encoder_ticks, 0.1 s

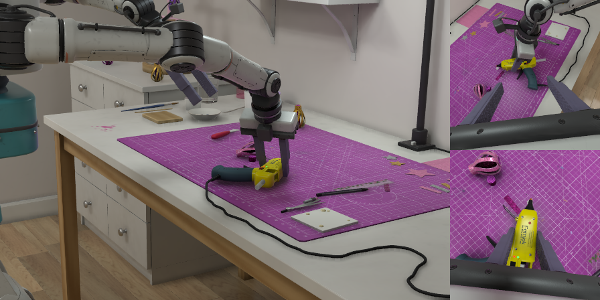R joints 88 16 -119 45 -62 44 -18, 699 -141 776, 33 26 -91, 63 -78 0, 45. L joints 102 26 -102 99 -99 46 29, 553 -45 958, 41 -49 -77, -77 -63 0, 96. Torso joints 316. Camera -322 -1575 1310, 50 82 -27, 85 -52 1
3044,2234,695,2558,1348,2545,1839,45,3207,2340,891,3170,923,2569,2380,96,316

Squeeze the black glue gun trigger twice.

3037,2230,697,2548,1350,2546,1832,26,3208,2343,895,3172,929,2574,2374,96,316
